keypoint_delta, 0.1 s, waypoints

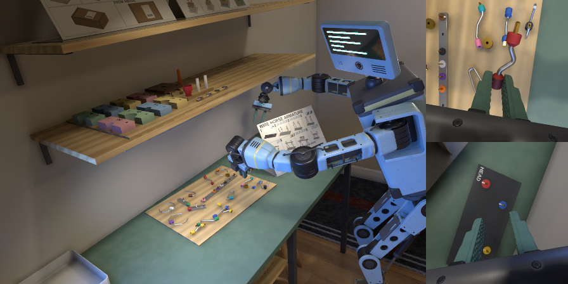R 194 715 1881, -33 93 -18, -95 -32 8, 36. L 52 777 1355, 11 91 40, 63 25 -74, 15. Base. Camera 916, -5 40 92, 99 12 0

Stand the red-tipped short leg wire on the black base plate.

R479473462466481460473471476 L500483502506487528523494505 B500500500
